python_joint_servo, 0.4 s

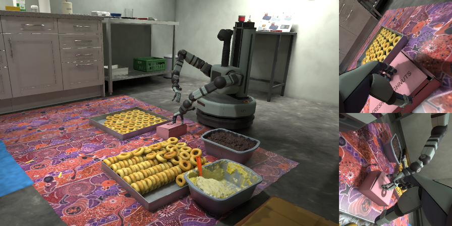R joints 127 28 24 114 -14 -8 -110, 477 -55 230, 38 18 -91, -12 98 14, 81, tips 13 -11 103, 18 89 104, 3 89 106, -10 90 102. L joints 98 35 49 87 20 -14 -96, 528 140 101, -2 5 -100, -42 91 6, 67, tips 12 -2 105, 17 -80 105, 3 -84 104, -11 -74 102. Torso joints 20. Base. Camera 1368 1926 834, -37 -87 -31, -92 38 4
right.servo_j([2.216, 0.482, 0.424, 1.986, -0.247, -0.137, -1.918])
right.gripper.move(0.081)
right.move_thumb(0.013, -0.011, 0.103)
right.move_index(0.018, 0.089, 0.104)
right.move_middle(0.003, 0.089, 0.106)
right.move_ring(-0.010, 0.090, 0.102)
left.servo_j([1.711, 0.609, 0.853, 1.523, 0.346, -0.237, -1.677])
left.gripper.move(0.067)
left.move_thumb(0.012, -0.002, 0.105)
left.move_index(0.017, -0.080, 0.105)
left.move_middle(0.003, -0.084, 0.104)
left.move_ring(-0.011, -0.074, 0.102)
torso.move(0.020)
base.move(0.000, 0.000, 0.000)

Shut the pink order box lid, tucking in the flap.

right.servo_j([2.217, 0.482, 0.424, 1.987, -0.246, -0.136, -1.919])
right.move_index(0.018, 0.089, 0.105)
left.servo_j([1.712, 0.586, 0.842, 1.510, 0.374, -0.236, -1.665])
left.gripper.move(0.064)
left.move_thumb(0.013, -0.001, 0.104)
left.move_index(0.017, -0.079, 0.105)
left.move_middle(0.004, -0.078, 0.105)
left.move_ring(-0.011, -0.078, 0.102)
